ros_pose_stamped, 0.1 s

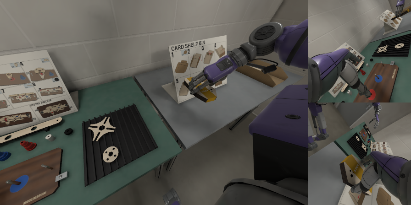R 340 -419 1012, 37 -4 -93, 15 99 2, 81, tips 15 5 125, 21 103 125, 4 98 126, -13 93 122. L 400 359 1033, 24 -24 -94, -67 66 -34, 96, tips 15 10 123, 21 -102 125, 4 -104 125, -13 -104 121. Base. Head -34 46. Camera 162 -45 1288, 58 -39 -72, -56 -83 0
right_pose: {position: {x: 0.3405, y: -0.4186, z: 1.0117}, orientation: {x: 0.078, y: 0.979, z: -0.004, w: 0.189}}
right_gripper: {position: 0.0806}
right_thumb: {thumb_x: 0.0151, thumb_y: 0.0046, thumb_z: 0.1247}
right_index: {index_x: 0.0213, index_y: 0.1027, index_z: 0.1252}
right_middle: {middle_x: 0.0038, middle_y: 0.0975, middle_z: 0.1256}
right_ring: {ring_x: -0.0127, ring_y: 0.0930, ring_z: 0.1219}
left_pose: {position: {x: 0.4001, y: 0.3586, z: 1.0330}, orientation: {x: -0.379, y: 0.909, z: -0.161, w: 0.065}}
left_gripper: {position: 0.0960}
left_thumb: {thumb_x: 0.0151, thumb_y: 0.0104, thumb_z: 0.1233}
left_index: {index_x: 0.0213, index_y: -0.1023, index_z: 0.1254}
left_middle: {middle_x: 0.0043, middle_y: -0.1040, middle_z: 0.1248}
left_ring: {ring_x: -0.0128, ring_y: -0.1045, ring_z: 0.1210}
base: {forward: 0.0000, left: 0.0000, turn_left: 0.000}
head: {pan: -0.594, tilt: 0.801}

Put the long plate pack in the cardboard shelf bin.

right_pose: {position: {x: 0.3399, y: -0.4185, z: 1.0123}, orientation: {x: 0.078, y: 0.979, z: -0.004, w: 0.190}}
right_gripper: {position: 0.0651}
right_thumb: {thumb_x: 0.0163, thumb_y: 0.0367, thumb_z: 0.1206}
right_index: {index_x: 0.0215, index_y: 0.0891, index_z: 0.1283}
right_middle: {middle_x: 0.0042, middle_y: 0.0825, middle_z: 0.1244}
right_ring: {ring_x: -0.0126, ring_y: 0.0935, ring_z: 0.1216}
left_pose: {position: {x: 0.3996, y: 0.3587, z: 1.0332}, orientation: {x: -0.379, y: 0.909, z: -0.161, w: 0.066}}
left_thumb: {thumb_x: 0.0150, thumb_y: 0.0107, thumb_z: 0.1241}
left_index: {index_x: 0.0214, index_y: -0.1041, index_z: 0.1254}
left_middle: {middle_x: 0.0043, middle_y: -0.1038, middle_z: 0.1248}
left_ring: {ring_x: -0.0127, ring_y: -0.1045, ring_z: 0.1210}
base: {forward: -0.0032, left: -0.0295, turn_left: 0.000}
head: {pan: -0.593, tilt: 0.801}
